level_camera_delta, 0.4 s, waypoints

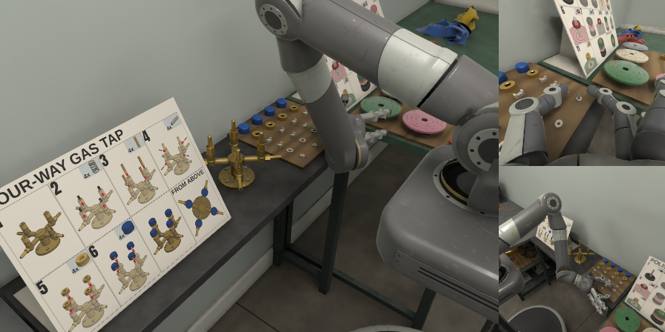R 256 679 1104, 14 26 96, 99 -1 -14, 34, tips 0 -38 176, 30 124 157, 0 19 178, -30 124 157. Base. Camera 727, 0 61 79, 100 0 0

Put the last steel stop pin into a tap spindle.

R499505502500499499481t500514499i500500500m500496499r500499500 B500500500
